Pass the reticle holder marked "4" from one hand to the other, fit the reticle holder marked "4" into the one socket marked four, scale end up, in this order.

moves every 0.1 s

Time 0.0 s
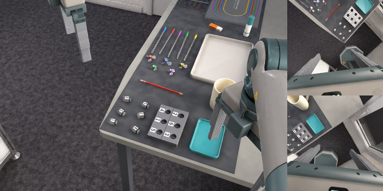C547 R546630323500600500545500411128e525574241 L455615404500600500545500411128e376560435

R499499498 L499499498500500500460
L505505495500504500460
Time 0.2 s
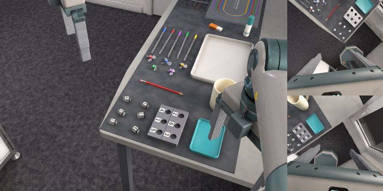C547 R546630323500600500545500411128e525574241 L455615404500600500545500410105e376560435

L514515491500511500460
L523526486500517500460
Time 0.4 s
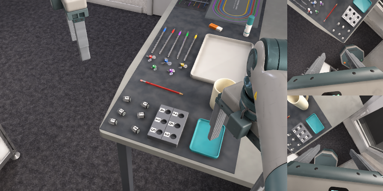C547 R546630323500600500545500411128e525574241 L457618402500600500538500408068e378561435

L528532483500521500460
L529534482500522500483
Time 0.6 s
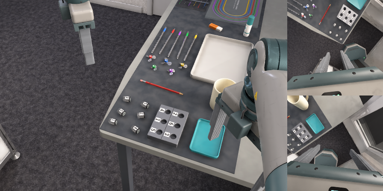C547 R546630323500600500545500411128e525574241 L462624400500600500526500404036e384562435

L529535481500522499500
L528535482500522499500e535511496
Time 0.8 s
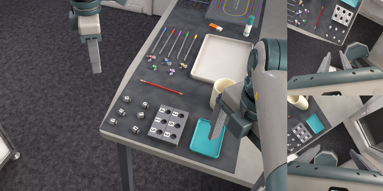C547 R546630323500600500545500411128e525574241 L467630397500600500513500401036e390564435

L528536482500523499500e535512495
L527536483500523499500e535513494
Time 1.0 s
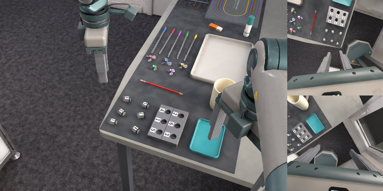C547 R546630323500600500545500411128e525574241 L472636394500600500500500400036e395566434

L527537483500523499500
R500499499 L526538484500522499500
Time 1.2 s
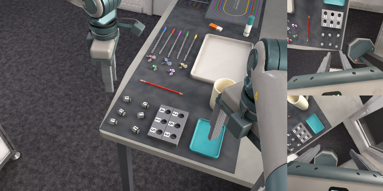C547 R546630323500600500545500411128e525574241 L477643391500600500486500401036e401569433

L525539484500522499500
L523540485500522499500
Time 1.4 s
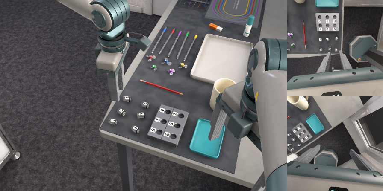C547 R546630323500600500545500411128e525574241 L480648389500600500477500403036e407572431

L522540486500523499500
L521541487500523499500e530522491
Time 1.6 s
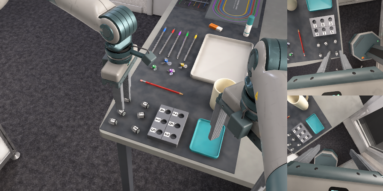C547 R546630323500600500545500411128e525574241 L484655387500600500464500407036e412576430

L518543488500523500500e528523491
L514542490500521500500e524523492
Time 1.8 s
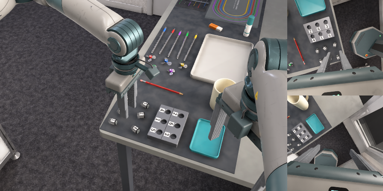C547 R546630323500600500545500411128e525574241 L488664384499600500448499414036e416579429

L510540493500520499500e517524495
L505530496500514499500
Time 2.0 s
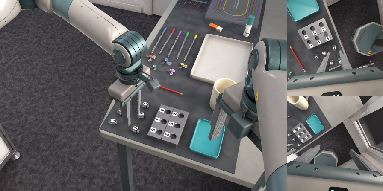C547 R546630323500600500545500411128e525574241 L490671383499600500439499421036e420583428

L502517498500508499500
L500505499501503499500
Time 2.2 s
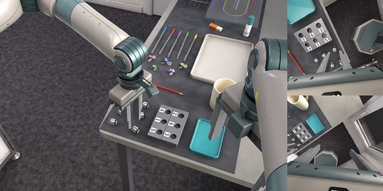C547 R546630323500600500545500411128e525574241 L490674383500600500435499424036e421586427

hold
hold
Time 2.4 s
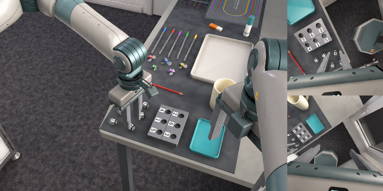C547 R546630323500600500545500411128e525574241 L490674383500600500435500424036e421586427

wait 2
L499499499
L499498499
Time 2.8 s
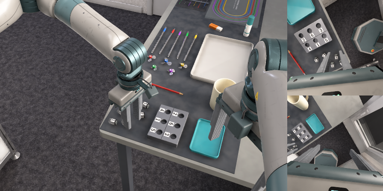C547 R546630323500600500545500411128e525574241 L490674383500600500435500424036e421586427

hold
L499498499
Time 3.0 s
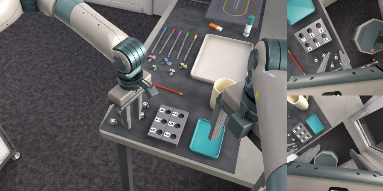C547 R546630323500600500545500411128e525574241 L490674383500600500435500424036e421586427

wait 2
L490499507500501500491
L481500514
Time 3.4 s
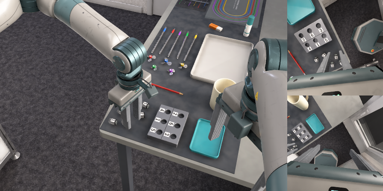C547 R546630323500600500545500411128e525574241 L490674383500600500435500424032e420586428

L478505517499502500500
L482510513
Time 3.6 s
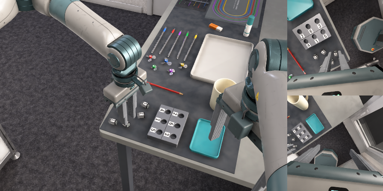C547 R546630323500600500545500411128e525574241 L486674387500600500434500425027e416586430

L489515507
L495516503
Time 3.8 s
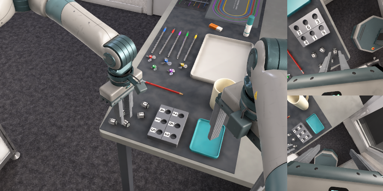C547 R546630323500600500545500411128e525574241 L484677388500600499434500425027e413588432

L498515500
L499513500
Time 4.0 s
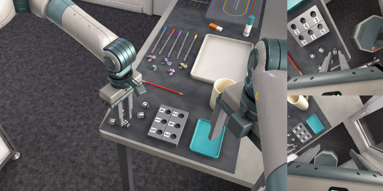C547 R546630323500600500545500411128e525574241 L483680389500600499434499425027e413590432

L498510501
L498507502
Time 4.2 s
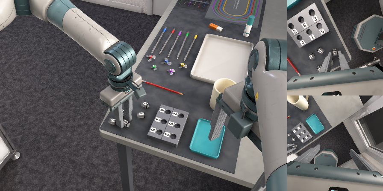C547 R546630323500600500545500411128e525574241 L483682389500600499434499425027e413591432

L498503502
hold
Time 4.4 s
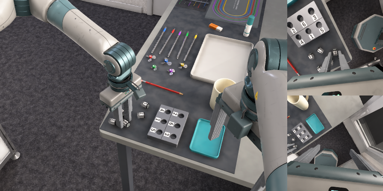C547 R546630323500600500545500411128e525574241 L483683389500600499434500425027e413591432

hold
hold
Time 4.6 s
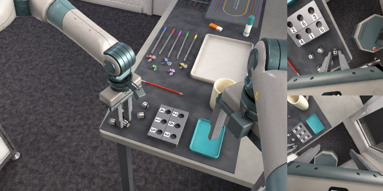C547 R546630323500600500545500411128e525574241 L483683389500600499434500425027e413592432

L499499499500500500473
hold
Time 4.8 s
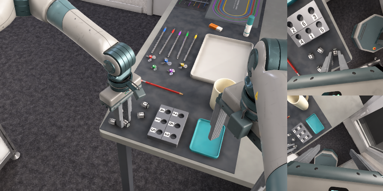C547 R546630323500600500545500411128e525574241 L483683389500600499434500425018e413592432

hold
hold
R498499500501500500460 L500497499
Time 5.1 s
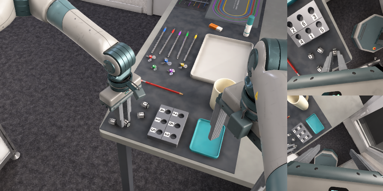C547 R546630323500600500545500411128e525574241 L483683389500600499434499425018e413592432

R494500509504498500460 L501488498e503492498
R488501519508496500460 L503477497500500498500
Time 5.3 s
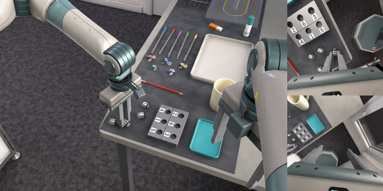C547 R546630323500600500545500411105e525574241 L483683389500600499434499425018e413591432

R483502529512494499460 L506472495496499493500
R480503534514493499460 L509473494492498488500
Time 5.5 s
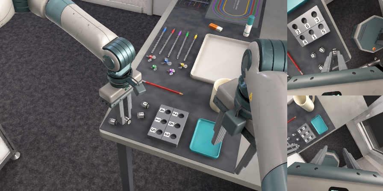C547 R544630327500600505547505412066e525576241 L484679389501600499434500425018e412588432

R478503537515493499484 L512477492488498485500
R477503538515493499500 L514478491487498483500
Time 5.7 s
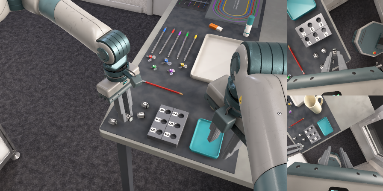C547 R541631333500599513551511415036e526578241 L485674388509599494435501424018e406588435

R478504538516493499500 L517479489486498482500
R478505537516492500500 L518480489487497482500
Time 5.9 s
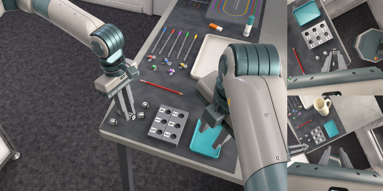C547 R536632341500597524555520419036e526580241 L488670386521597484436501423018e401590437

R478505536516492500500 L520481488487497482500
R477505536515492500500 L520481487487497482500e479513506
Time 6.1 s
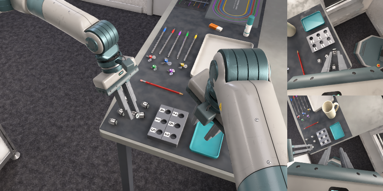C547 R533633348499594533559527424036e527583242 L492667384531592478438502422018e396592438

R477506536515493499500 L521482488487497482500e481514505
R477507535516493499500 L521483488486497482500e483515504
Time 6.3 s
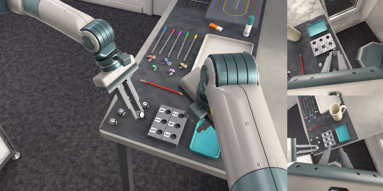C547 R529634354498591540563533429036e527586243 L496664382540587471439502421018e393594439

R477509534516493499500 L522485487486497482500e485516504
R477510532516492500500 L523485487487497482500
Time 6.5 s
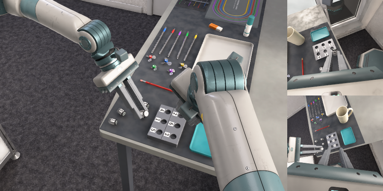C547 R525636361497587549566538435036e527590244 L499661380550580465441501419018e390597440

R478511529515493500500 L523485486487497482500
R480513525514493500500 L523485487487497481500
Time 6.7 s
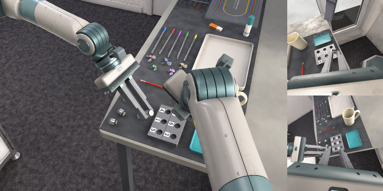C547 R522637365495584554568543440036e527595244 L502660379556573461442501419018e388599440

R483513520512495499500 L522486487487497481500
R485513515510495499500 L521487488488498482500
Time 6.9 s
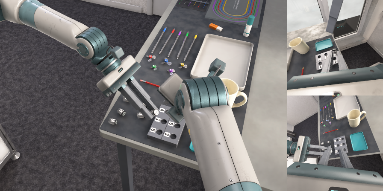C547 R518640370493578562571548448036e527600245 L507657376566561456444501417018e386603441

R490509508e500513498 L514491491491498488500
L507495495
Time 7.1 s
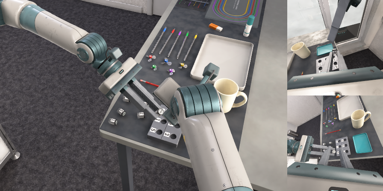C547 R516642373492576565572549451036e527603244 L510655375571552453445501417018e386606440

hold
L500498498500500499500
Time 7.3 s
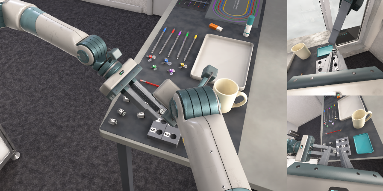C547 R516643373492575565572550452036e527603244 L511655374572550453445500416018e385608441

hold
hold
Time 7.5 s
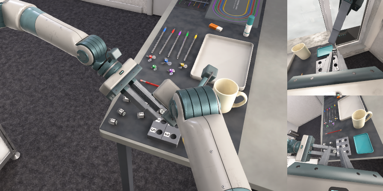C547 R516643373492575565572550452036e527603244 L511655374573550453445500416018e385608441

hold
hold
L499499497e504497499
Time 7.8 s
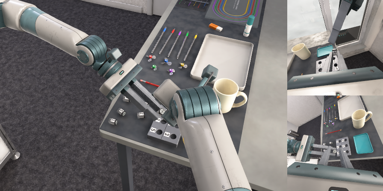C547 R516643373492575565572550452036e527603244 L511655374573550453445500416018e385608441

R499499497
R499499497501500500500
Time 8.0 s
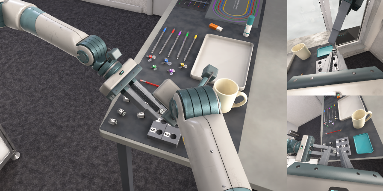C547 R516643373492575565572550452036e527602244 L511655374573550453445500416018e385607440

hold
R500499499 L500499498
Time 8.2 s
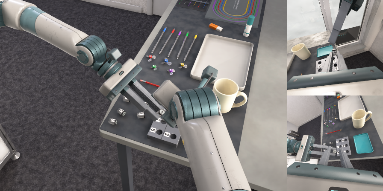C547 R516643372492575566572550452036e527602243 L511655374573550453445500416018e386607440

hold
hold
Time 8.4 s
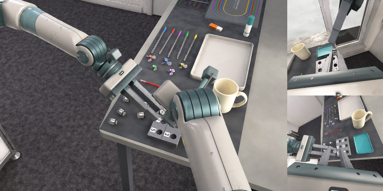C547 R516643372492575566572550452036e527602244 L511655374572550453445500416018e386607440

R496507501500500501500
R493514503
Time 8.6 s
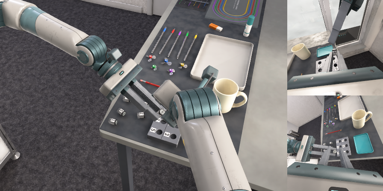C547 R516643373492575566572550452036e527603244 L511655374573550453445500416018e386607440

R491519504
R492517504
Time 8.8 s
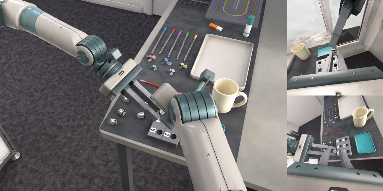C547 R514647374491575566572551452036e527605245 L511655374573550453445500416018e386607440

R494511503
R496506501
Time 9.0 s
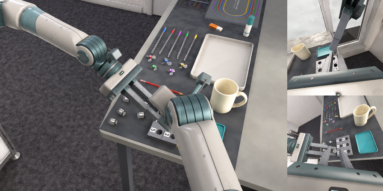C547 R513649374491575566572551452036e527606245 L511655374572550453445500416018e386607440

hold
hold
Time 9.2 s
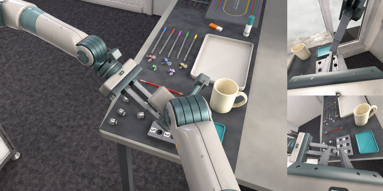C547 R513650375491575566572551452036e527607246 L511655374573550453445500416018e386607440

R499499499
R499499499500500500464
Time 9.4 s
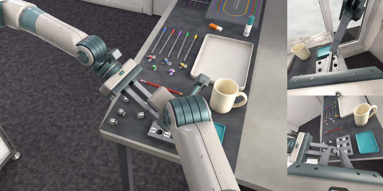C547 R513650375491575566572551452036e527607246 L511655374573550453445500416018e386607440

hold
hold
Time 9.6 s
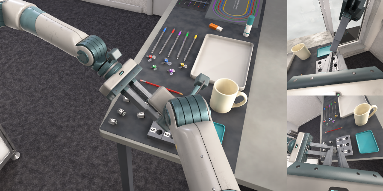C547 R513650375491575566572551452018e527607246 L511655374572550453445500416018e386607440

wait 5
R499498499
hold
hold
L500499498500500500516
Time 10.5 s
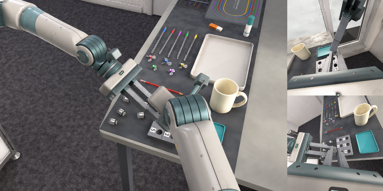C547 R513650375491575566572550452018e527607246 L511655374573550453445500416018e386607440

hold
hold
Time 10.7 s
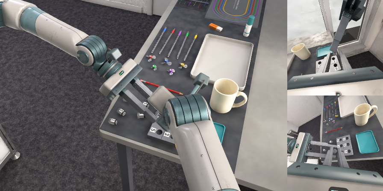C547 R513650375491575566572551452018e527606246 L511655374573550452445500416034e386607440

hold
L494496501
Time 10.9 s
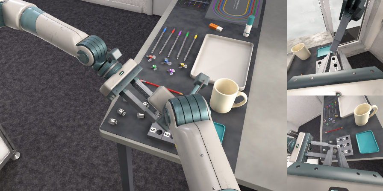C547 R513650375491575566572551452018e527607246 L511655374573550452445500416034e386607440

L485490507
R501501504498500497500 L473484515
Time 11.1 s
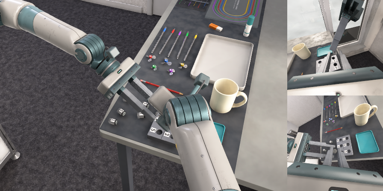C547 R513650375491575566572551452018e527607246 L509653375573550452445500416034e384606441

R503504513496500493500 L463481522
R506508524493500488500 L456481526
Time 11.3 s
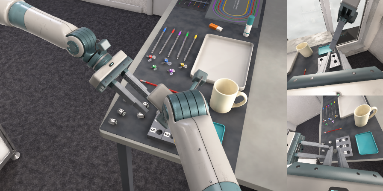C547 R514651377494577564574546451018e526606249 L502650380573550453445500416034e377605442

R508513533490500484500 L452484529
R511516537488500482500 L451487529
